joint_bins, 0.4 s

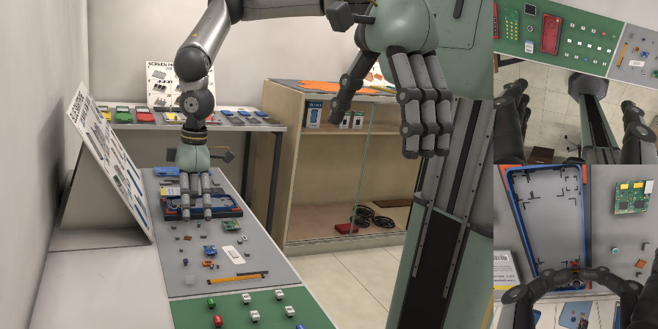R joints 82 50 -115 104 -60 -14 60, 465 -283 896, 3 0 -100, 15 99 0, 7, tips 0 -13 129, 23 103 129, 0 11 131, -23 102 129. L joints 138 40 -126 131 -65 25 -95, 408 197 1191, 0 0 -100, 0 -100 0, 126, tips 0 76 145, 23 -74 147, 0 -74 147, -23 -74 147. Torso joints 878. Base. Camera 769 556 1282, -45 -84 -30, -89 44 9

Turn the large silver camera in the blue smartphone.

130 127 129 127 126 130 128 17 128 128 128 128 128 128 128 129 128 128 128 128 128 128 128 128 128 128 128 255 128 128 128 128 128 128 128 128 128 128 128 128 128 128 128 128
